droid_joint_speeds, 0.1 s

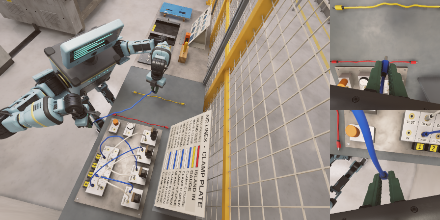R joints 155 56 -98 118 116 -96 15, 419 -246 221, 5 4 -100, 75 -66 1, 15. L joints 143 37 -87 93 111 -100 -16, 517 175 239, 3 -9 -100, 96 27 0, 15. Torso joints 356. Base. Camera 920 -323 1062, -27 45 -85, 75 65 11

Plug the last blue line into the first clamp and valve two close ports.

[-0.02, 0.04, -0.01, -0.02, -0.03, -0.01, -0.06, 1.00, -0.04, -0.02, 0.03, 0.01, -0.02, 0.19, 0.29, 1.00, 0.000, 0.000, 0.000, 0.00]
